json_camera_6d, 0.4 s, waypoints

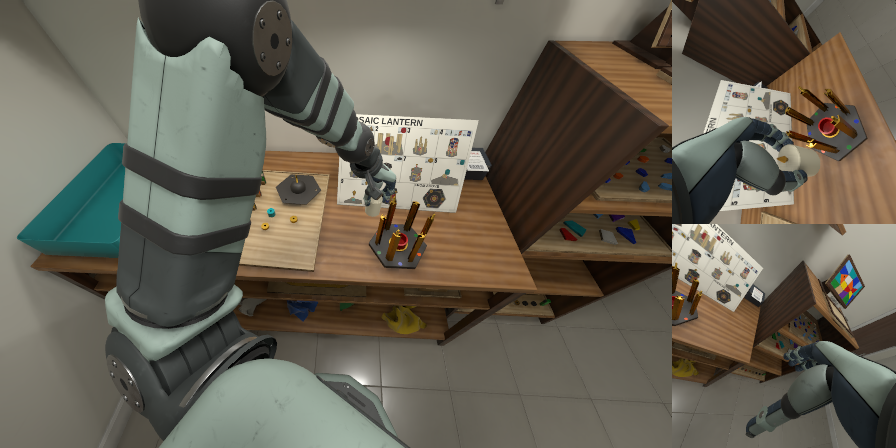R 403 93 257, 1 60 80, 55 -67 50, 81, tips 13 -10 103, 18 89 104, 3 90 105, -11 90 102. L 97 -61 615, -13 62 78, -84 35 -42, 31, tips 13 -16 104, 20 -60 106, 5 -61 105, -9 -36 47. Base. Head 33 53. Camera 684, 0 -61 -80
{"right": {"position": [0.403, 0.093, 0.257], "rotation": [-0.837, -0.434, 0.333, 0.547, -0.672, 0.500], "gripper": 0.081, "thumb": [0.013, -0.010, 0.103], "index": [0.018, 0.089, 0.104], "middle": [0.003, 0.090, 0.105], "ring": [-0.011, 0.090, 0.102]}, "left": {"position": [0.097, -0.061, 0.615], "rotation": [0.533, 0.705, -0.468, -0.836, 0.352, -0.420], "gripper": 0.031, "thumb": [0.013, -0.016, 0.104], "index": [0.020, -0.060, 0.106], "middle": [0.005, -0.061, 0.105], "ring": [-0.009, -0.036, 0.047]}, "base": [0.000, 0.000, 0.000], "head": [0.578, 0.920]}

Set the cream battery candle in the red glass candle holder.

{"right": {"position": [0.404, 0.093, 0.258], "rotation": [-0.837, -0.434, 0.333, 0.547, -0.671, 0.501], "gripper": 0.081, "thumb": [0.013, -0.010, 0.103], "index": [0.018, 0.089, 0.104], "middle": [0.003, 0.090, 0.105], "ring": [-0.011, 0.090, 0.102]}, "left": {"position": [0.197, -0.061, 0.623], "rotation": [0.505, 0.718, -0.478, -0.854, 0.338, -0.396], "gripper": 0.017, "thumb": [0.014, -0.034, 0.100], "index": [0.019, -0.050, 0.104], "middle": [0.005, -0.051, 0.103], "ring": [-0.009, -0.036, 0.047]}, "base": [0.000, 0.000, 0.000], "head": [0.577, 0.919]}
